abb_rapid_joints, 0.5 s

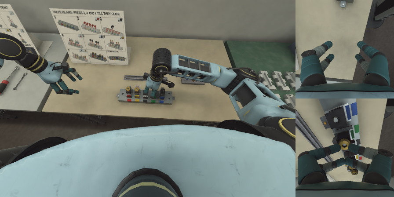R joints 56 34 -71 122 -118 94 104, 369 -44 93, 7 14 -99, -91 41 0, 14, tips 19 -15 108, 19 15 108, -19 6 108, -19 -6 108. L joints 100 87 -101 119 101 -82 31, 388 322 165, 0 -22 -98, -100 2 0, 58, tips 19 37 131, 19 -37 131, -19 -36 131, -19 37 131. Torso joints 718. Base. Camera 110 -3 574, 39 -4 -92, -9 -100 0
T_ROB_R: MoveAbsJ [55.7,34.0,-71.1,121.5,-117.5,93.8,103.7], vmax, fine, tool0;
T_ROB_R: g_MoveTo 13.6;
T_ROB_R: Set_thumb [18.6,-15.2,108.4];
T_ROB_R: Set_index [18.6,14.6,108.3];
T_ROB_R: Set_middle [-18.6,5.9,108.3];
T_ROB_R: Set_ring [-18.6,-6.1,108.2];
T_ROB_L: MoveAbsJ [100.0,86.5,-101.0,119.2,100.5,-82.1,30.5], vmax, fine, tool0;
T_ROB_L: g_MoveTo 57.7;
T_ROB_L: Set_thumb [18.6,37.1,131.2];
T_ROB_L: Set_index [18.6,-36.8,131.3];
T_ROB_L: Set_middle [-18.6,-36.3,130.8];
T_ROB_L: Set_ring [-18.6,36.8,131.0];
Set_torso [717.7];
Set_base [0.0,0.0,0.0];

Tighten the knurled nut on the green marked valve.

T_ROB_R: MoveAbsJ [52.8,32.8,-69.3,122.1,-123.8,97.5,130.8], vmax, fine, tool0;
T_ROB_R: g_MoveTo 0.0;
T_ROB_R: Set_thumb [18.6,-12.3,107.2];
T_ROB_R: Set_index [18.6,9.7,106.2];
T_ROB_R: Set_middle [-18.6,2.8,106.2];
T_ROB_R: Set_ring [-18.6,-2.9,106.2];
T_ROB_L: MoveAbsJ [100.0,86.4,-101.0,119.1,100.6,-82.1,30.6], vmax, fine, tool0;
T_ROB_L: g_MoveTo 58.1;
T_ROB_L: Set_thumb [18.6,36.7,131.1];
T_ROB_L: Set_index [18.6,-36.6,131.3];
T_ROB_L: Set_middle [-18.6,-36.2,130.7];
T_ROB_L: Set_ring [-18.6,37.1,131.1];
Set_base [0.2,0.0,0.0];
